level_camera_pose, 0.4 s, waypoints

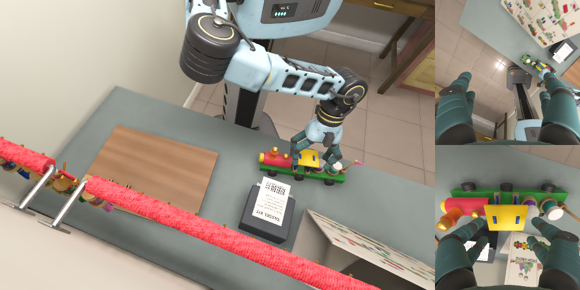R 273 580 301, -4 96 -29, 99 0 -14, 75, tips 18 -45 131, 19 46 131, -19 42 131, -19 -42 131. L 524 202 285, 0 100 0, -97 0 -24, 112, tips 19 66 131, 19 -66 131, -19 -66 131, -19 66 131. Base. Camera 1463, 2 86 51, 100 -3 0
R568645325496596471599500486075t500500500i500500500m500500500r500500500 L631550321500600500403500476112t500500500i500500500m500500500r500500500 B500500500

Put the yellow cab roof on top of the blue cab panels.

R571625328501597475600501509072i500499500m500502500r500499500
